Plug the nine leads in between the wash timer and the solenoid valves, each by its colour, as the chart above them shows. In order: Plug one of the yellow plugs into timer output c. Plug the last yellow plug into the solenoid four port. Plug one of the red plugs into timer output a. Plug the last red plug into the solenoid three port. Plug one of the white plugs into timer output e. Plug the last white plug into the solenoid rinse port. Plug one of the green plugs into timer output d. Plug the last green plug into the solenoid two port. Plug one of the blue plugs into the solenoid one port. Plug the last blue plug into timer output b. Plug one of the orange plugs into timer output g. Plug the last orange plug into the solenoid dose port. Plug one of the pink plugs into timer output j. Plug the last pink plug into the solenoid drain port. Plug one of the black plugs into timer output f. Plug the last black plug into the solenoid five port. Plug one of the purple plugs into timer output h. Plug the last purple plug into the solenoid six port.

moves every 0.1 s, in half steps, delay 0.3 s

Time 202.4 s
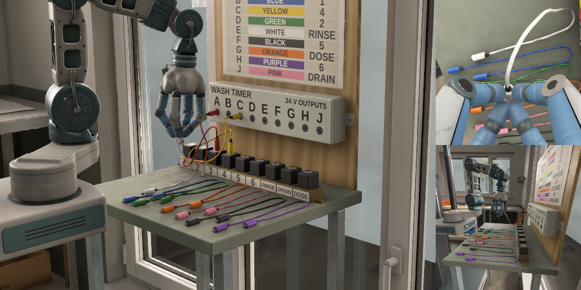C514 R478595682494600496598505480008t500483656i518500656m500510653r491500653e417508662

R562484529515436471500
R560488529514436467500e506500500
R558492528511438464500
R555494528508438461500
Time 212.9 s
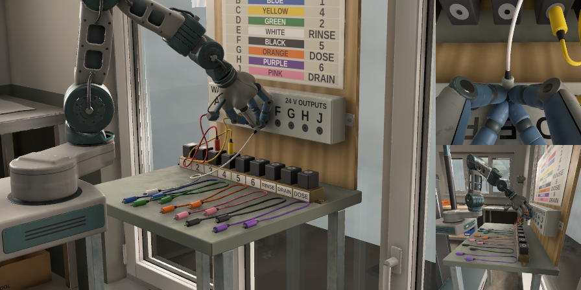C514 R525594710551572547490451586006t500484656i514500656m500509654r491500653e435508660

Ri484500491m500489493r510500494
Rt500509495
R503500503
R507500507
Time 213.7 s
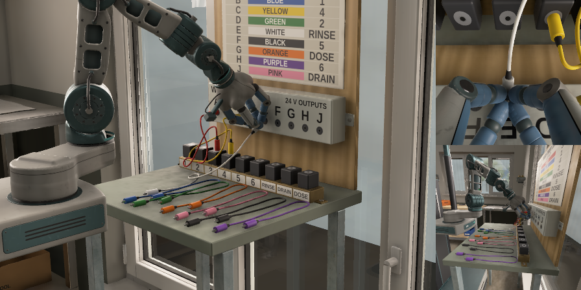C514 R524594709551572547490451586006t500484656i514500656m500509654r490500654e434508659

R512498508t500512494i481500488m500486491r513500492
Rt500515492i476500485m500482488r517500489
R503498500t500518490i472500481m500478485r521500486
R488498486t500520487i468500477m500474481r525500482
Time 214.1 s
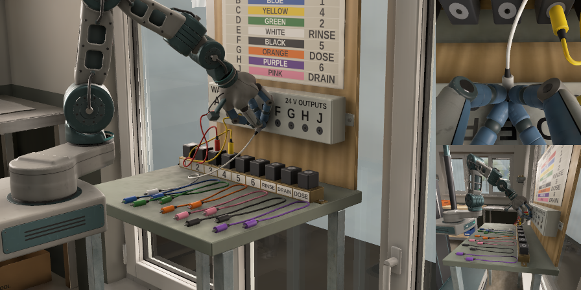C514 R526594710550573547490451587006t500484656i514500656m500509654r491500653e437509660

R481498480t500523486i465500474m500471478r528500479
Rt500522486i466500475m500472479r526500480
Rt500517490i473500482m500479486r519500487
Rt500512494i481500489m500487492r512500493
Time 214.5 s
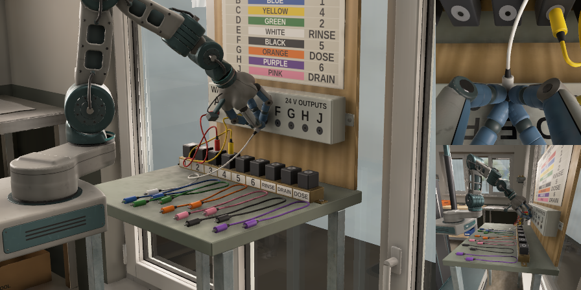C514 R525594709551572547490451586006t500484656i514500656m500509654r491500653e435508660

Rt500511495i482500490m500488493r511500494
hold
hold
R497500497t500510495i483500491m500488493r511500494
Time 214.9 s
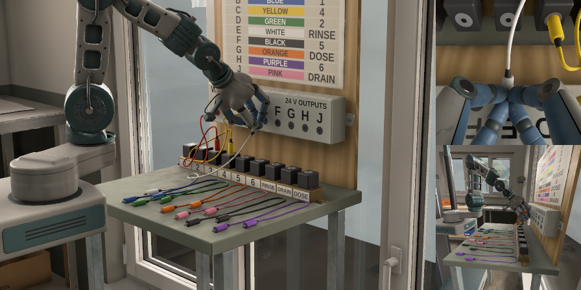C514 R524594708551572547490451586006t500484656i514500656m500509654r491500654e433508659

R494500495
R490500491i485500491m500489493r510500494
R487500488t500509495r509500494
R478500486m500490494r509500495
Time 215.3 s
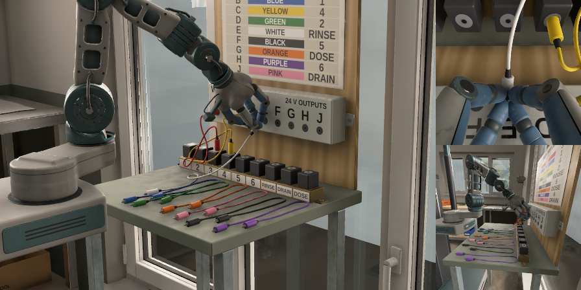C514 R523594707551572547490451586007t500484656i514500657m500509654r490500654e433508659

R470500486500502503500i486500492
R461502487502504504500i485500491
R453504490500506506500t500510495i484500491m500489493r510500494e454500510
R447504493500506508500e447500514
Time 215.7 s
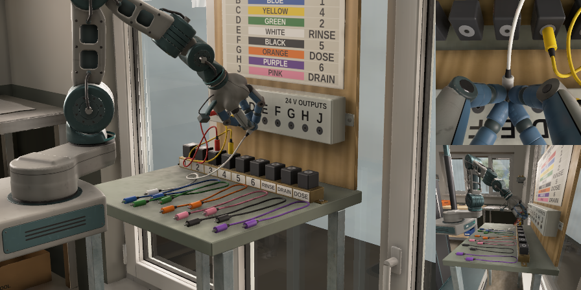C514 R519594704551572547491450586007t500484656i514500657m500509654r490500654e428508658

R443504495502508510500e445500513
R446504492502512513500m500488493e447500511
R447506490502514515500r511500494e451500510
R451508491503520521500t500512494i482500489m500486492r513500493e459500509
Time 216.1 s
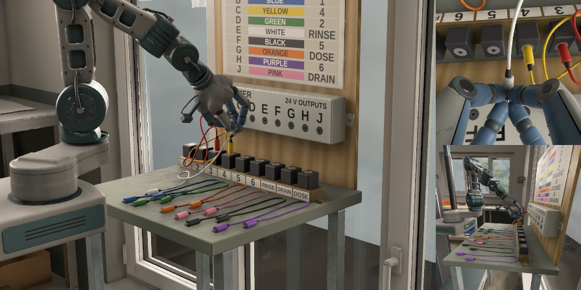C514 R509595703549574546496449586007t500484656i514500657m500509654r490500654e421508659

R456512490503528530500t500511495i483500490m500488493r511500494e471500509
R460516488503536535500t500510495i484500491e479500508
R464518486502542537500t500513493i480500488m500485490r514500491e488500505
R464518486502544537500t500515492i477500485m500482488r517500489
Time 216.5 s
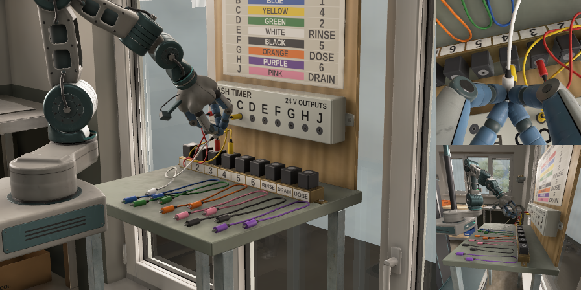C514 R498596701545579542514448584007t500484656i514500657m500509654r491500654e410508662

R464518486500546535500t500517490i474500482m500479485r520500486
R461518487499546534500t500519489i471500480m500476483r523500484
R461516487498548533500t500522487i468500476m500473480r525500481
R464516486496548531500t500523485i466500474m500471478r527500479
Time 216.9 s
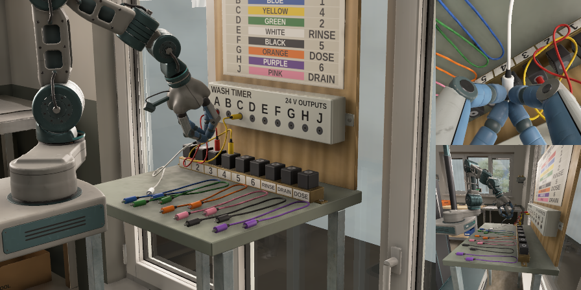C514 R490600697534589531551455573006t500484656i514500656m500509654r491500654e407508663

R465514488492548530500
R468512490490550529500m500472478
R470512489490552526500
R471512487489552525500
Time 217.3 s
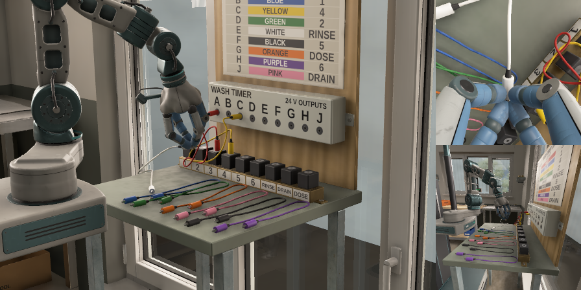C514 R481604694519597518584475547006t500484656i513500656m500508654r491500653e407508663

R470510489487550523500
R468510490486550522500i465500473m500471477r528500478
R468510490483552519500
R468508490481552518500
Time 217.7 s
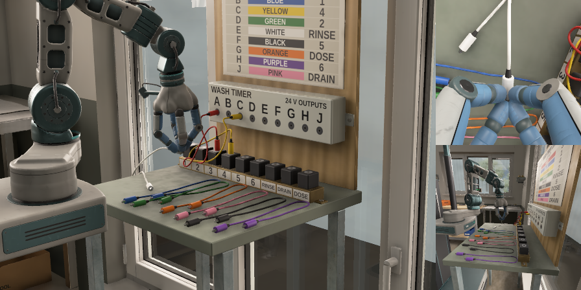C514 R475606691507600506598492518006t500484656i513500656m500508654r491500653e410508664

R468508493480552517500
R468508493478552515500
R468506493475550513500
R470506495474550511500
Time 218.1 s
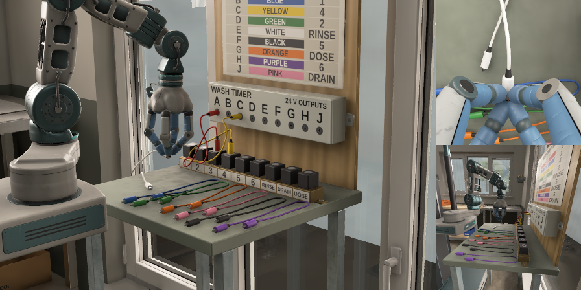C514 R467608689493600494598505480006t500484656i513500656m500508654r492500653e414509667

R471506496472550510500
R474504496471550509500
R473504497469548507500
R473504497468546506500
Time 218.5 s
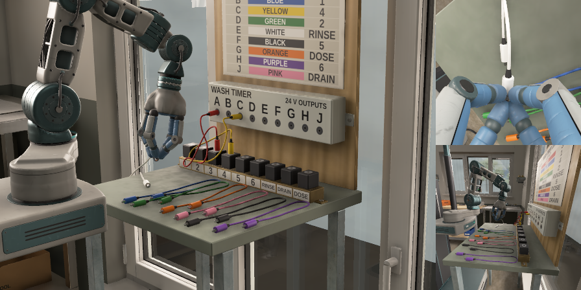C514 R460610687479596481583507445006t500484656i513500656m500508654r492500653e418510671

R474504499465546503500
R475504501463546502500
R475506501462544501500
R475508501460542499500
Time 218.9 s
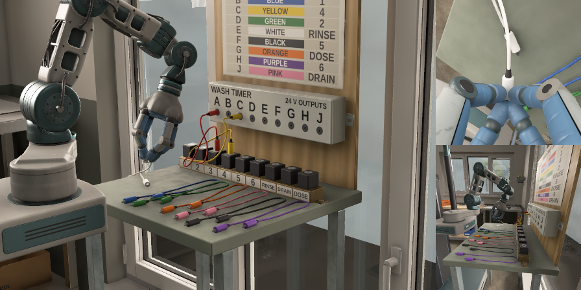C514 R455610686466589469559494419006t500484656i513500656m500508654r492500653e424513676

R476508503462540498500
R479508503464534498500
R482508502467528498500
R487506502476520497500
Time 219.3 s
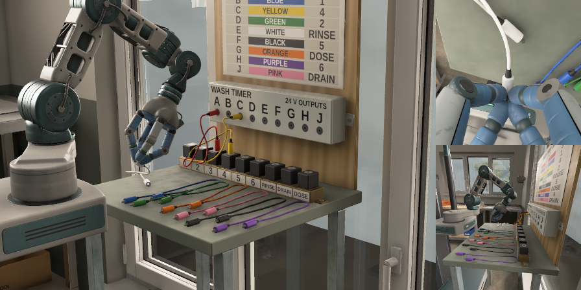C514 R449611686455579458531470410006t500484656i513500656m500508654r492500653e429517684

R493504502486514498500
Rt500519489i472500480m500477484r521500485
R499500499497502500500t500514493i479500487m500485490r514500491
Rt500510495i484500491m500489494r509500495
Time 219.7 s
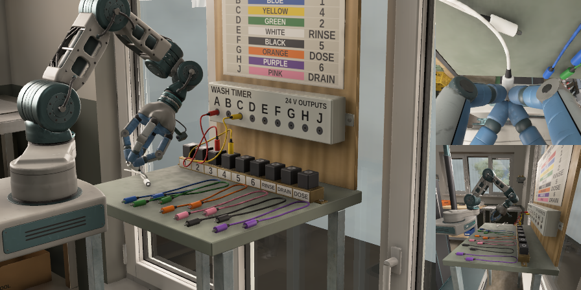C514 R445612687448570452513451414006t500484656i513500656m500508654r492500653e433522690

hold
R501500499
R500504497
R498508496500498500500
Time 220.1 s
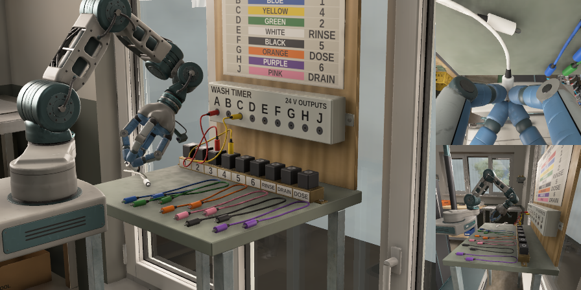C514 R445612687447569451512449415007t500484656i514500657m500509654r490500654e433523690

R495516490500496500500
R491524484500492500500
R488528481500492500500
R489528479500492500500
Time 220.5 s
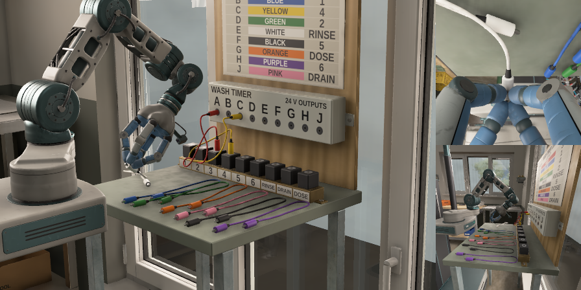C514 R445614686447569451512449415007t500484656i514500657m500509655r490500654e433523690

R489526479500490500500
R489524479501490499500
R489522482501492499500t500509495i485500491m500489493r509500494
R492518485500494500500
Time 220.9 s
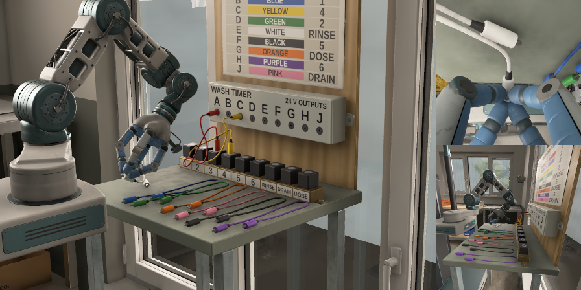C514 R443620682450569448517449416007t500484656i514500657m500509655r490500654e433524691

R492514488500494500500
R494510492
R495506493500498500500t500511495i483500490m500487493r511500494
hold
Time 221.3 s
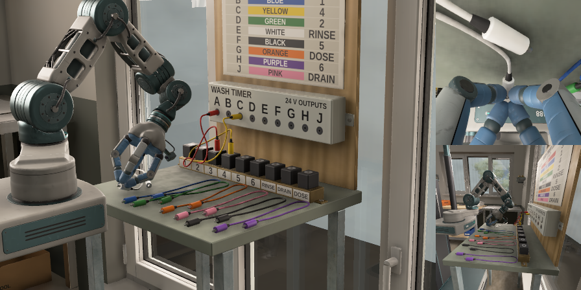C514 R441624678453569445522449417007t500484656i514500657m500509654r490500654e432525691

Rm500487492r512500493
hold
hold
Rt500509495i486500491m500490494r509500495
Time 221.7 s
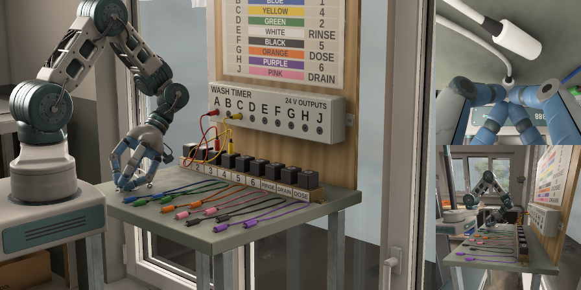C514 R440625677454569444523449417007t500483656i514500656m500509654r490500654e431525691

Rt500503498i495500496m500499498r500500499
Rt500496500i506500500m500510502r490500503
Rt500494501i509500501m500513503r487500503
Rt500493502i510500502r490500503
Rt500496501i506500501
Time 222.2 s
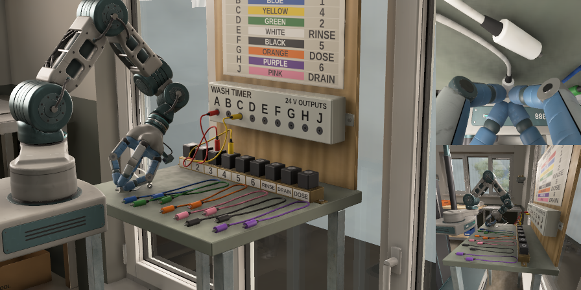C514 R440625677454569444523449417010t500483656i514500655m500512655r487500654e431525691

Ri502500501r498500501
hold
hold
Rt500501500
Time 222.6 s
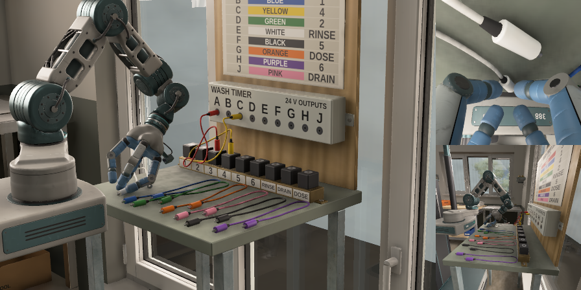C514 R440625677454569444523449417027t500477657i523500657m500522657r478500657e431525691

R500496500
R500492500
R500486500503500497500
R499476499508500494500
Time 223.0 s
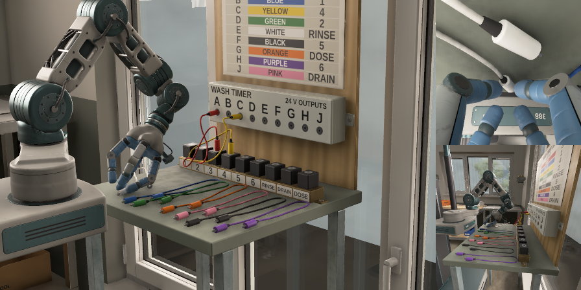C514 R440625677454569444523449417027t500477657i523500658m500523657r477500658e431525691

R496472496510498492500
R496476496511498491500
R497484497508500494500
hold
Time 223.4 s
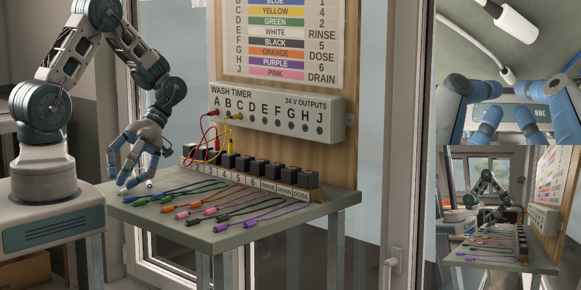C514 R439620677457573447522452415026t500477657i523500658m500523657r477500658e426521687

R501498499
hold
hold
R500502500500494500500
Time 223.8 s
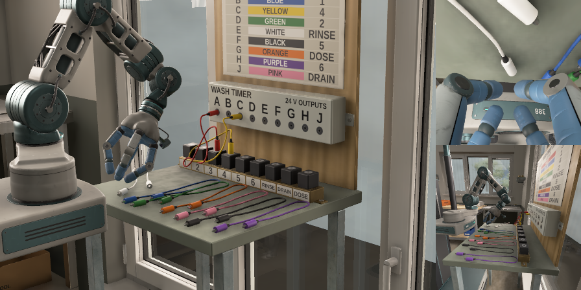C514 R439619677459576450521455413026t500477657i523500658m500523657r477500658e423518684

R501504501499486499500
R500506503496478502500
R500510503495474503500
R500512503492470503500
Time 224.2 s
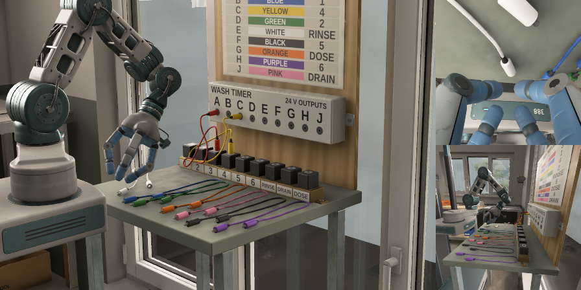C514 R439619676460576449523454414026t500477657i523500658m500523657r477500658e423518684

R499512504492472503500
R500518508489480506500
R505524510485488508500
R506528508486494506500
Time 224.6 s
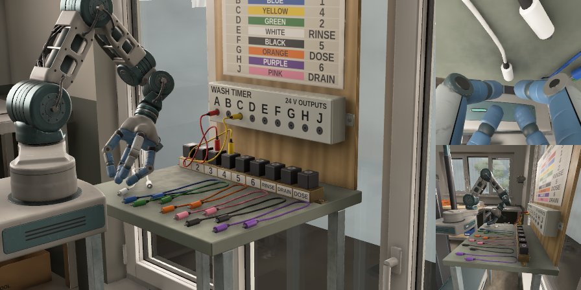C514 R440621677471572437542451424026t500477657i523500658m500523657r477500658e422521691

R502526507490498505500
R500520503
R500514500
R500512500i502500500
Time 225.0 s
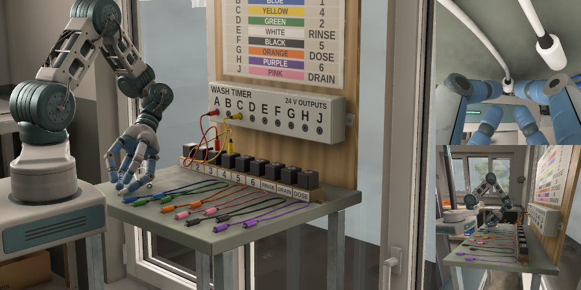C514 R440626678472566430548447431026t500477657i523500658m500523657r477500658e426526699

Rt500498501
Ri503500500
Ri504500501
Rt500497501
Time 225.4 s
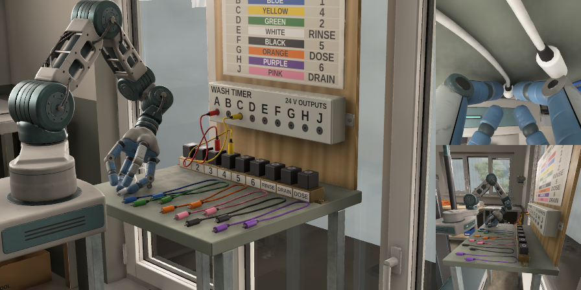C514 R440627679472566430547446430025t500479657i521500657m500523657r477500658e426528700

R500510500496498504500t500498501i502500501m500495500r505500500
hold
Rm500495500r505500500
Rt500501500i497500499m500497498r503500498
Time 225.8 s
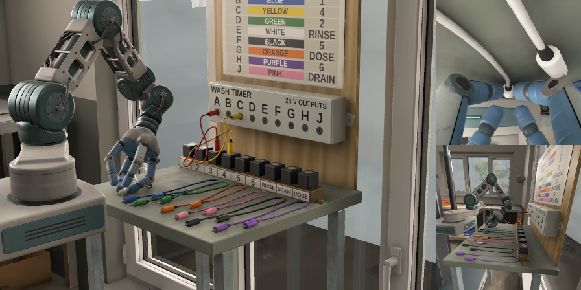C514 R440627679472566430547446430024t500479657i521500657m500523657r477500658e426528700

Rt500506497i488500494m500490494r511500494
Rt500511495i481500490m500483490r518500490
Rt500512494i480500489m500483490r517500490
hold
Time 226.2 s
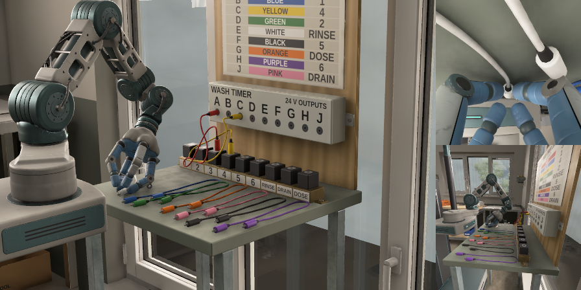C514 R440627679473566430547445430018t500480656i519500657m500517656r484500657e426528700

Ri483500490
Rm500489493r511500493
hold
hold
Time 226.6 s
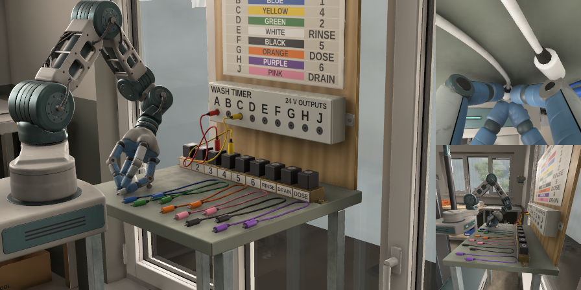C514 R440627679473566430547445430010t500480656i515500655m500510653r491500653e426528700

R500504497
R500498497
R500488497500498506500
R501476499505494507500
R507464498512488508500t500508496i490500494m500495497r505500497
R514456499518482510500t500504498i495500497m500500501r499500500
R524448500526472513500t500505498i494500497m500499500r501500500
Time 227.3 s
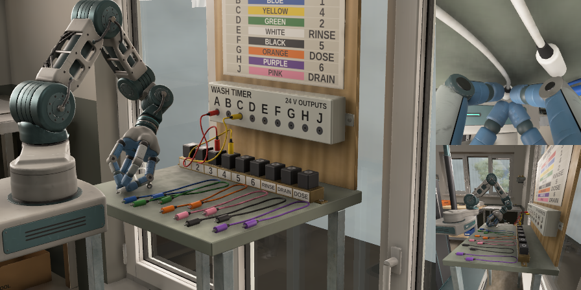C514 R441625679472566430549447431010t500480656i515500655m500510653r491500653e426527700

R533446502532464512500t500507497i491500495m500496498r504500498
R544446505536458514500t500508496i488500494m500493496r507500496
R553446507537452512500t500510496i486500493m500491495r509500495
R563448511537446509500t500511495i484500492m500490494r510500494
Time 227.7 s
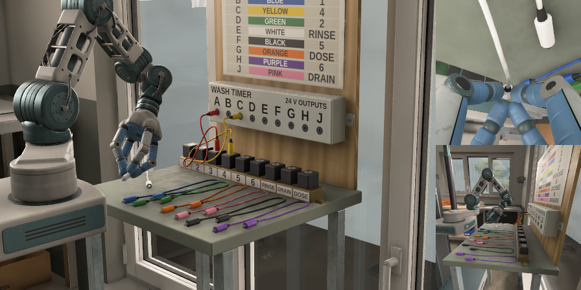C514 R445616679478575437564462433013t500480656i517500656m500512654r489500654e422519692

R569448513536444508500t500512494i483500490m500488493r512500493e480480444
R572452516533442505500
R573454517531440501500
R575460519530438497500
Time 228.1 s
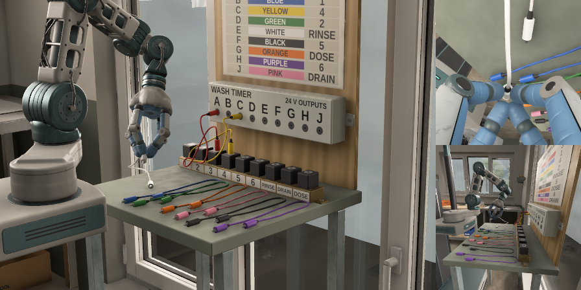C514 R456605681491589454587484453011t500480656i516500655m500510653r491500653e417510677

R576464520528436496500
R575468521526436492500
R573472523523436486500
R572476522520436483500
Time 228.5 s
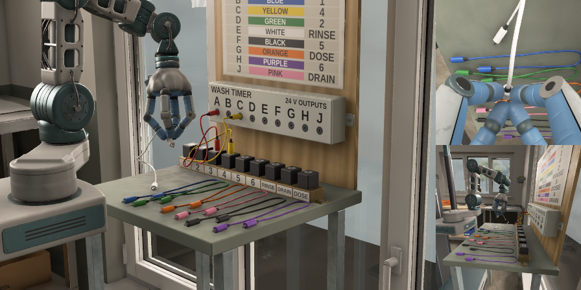C514 R472596686507597475599491492010t500480656i515500655m500510653r491500653e414508667

R571478523519436479500
R568484523519438476500
R565488523516438474500
R562492524511438470500
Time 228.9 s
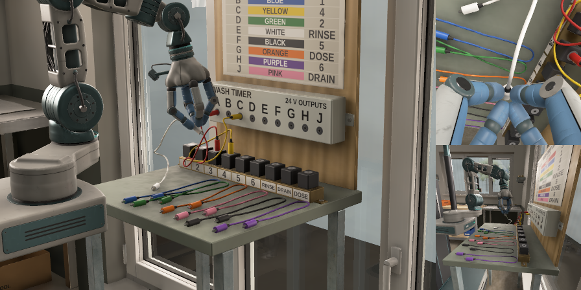C514 R488590691522597498591480536010t500480656i515500655m500510653r491500653e413508660

R561496522509440466500
R555500520508442461500
R551504519506444460500
R545508519503446457500
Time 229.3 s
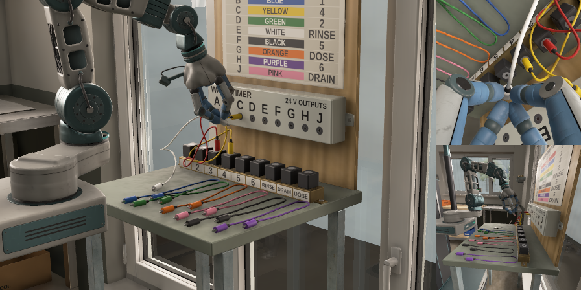C514 R503588697537591520561460568010t500480656i515500655m500510653r491500653e415508656

R541512518502450456500
R535514518502460459500
R531516517501468466500e541496508
R524514516499478477500e539496513
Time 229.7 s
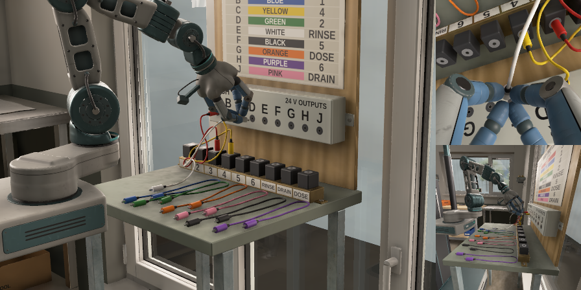C514 R514588701550577540516446583010t500480656i515500655m500510653r491500653e419508654

R519510515499488486500e532496510
R512506511t500510495i487500492m500492495r508500495
R507504507t500505498i493500497m500498499r502500499
Rt500504499i495500498m500501500r499500500
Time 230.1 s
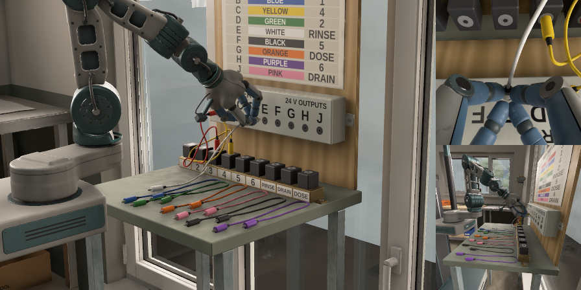C514 R520590705556565551487446583010t500480656i515500655m500510653r491500653e427508654

hold
Rm500499499
Rr502500499
hold
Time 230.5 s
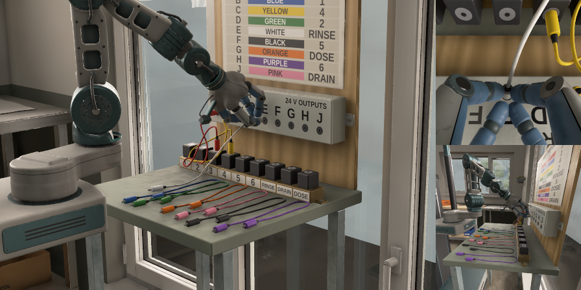C514 R521591706556564552485446583013t500479657i517500656m500512654r489500654e430508655

R501502501t500506497i492500496m500496498r504500498
R503504505499498501500t500507497i491500495m500495498
R506504508t500508497i490500495r505500498
R507504507m500495498
R506502505
R504500504
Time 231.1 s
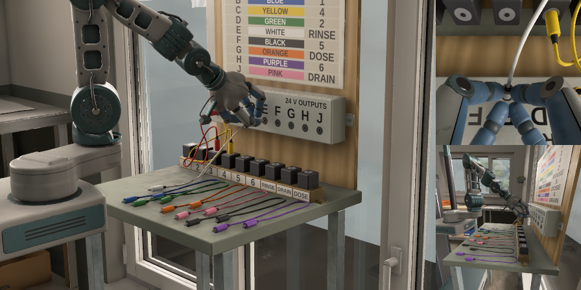C514 R522591707556565552485446583012t500480656i516500656m500511653r489500653e431508655

R503500503
R504500504t500508496i489500495m500494497r506500497
Rt500510495i486500493m500491495r509500495
R504500504t500512494i483500491m500488493r511500493
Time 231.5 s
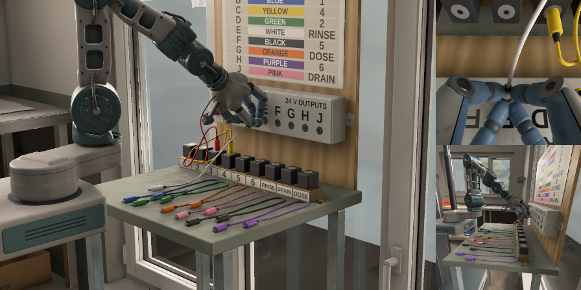C514 R523592708555565552485446583012t500480657i516500656m500511653r490500653e432508656

R504500504t500514493i481500489m500486492r513500492
R506500505t500515492i479500487m500484490r516500490
Rt500517491i476500485m500482488r518500488
R500500500500500500500
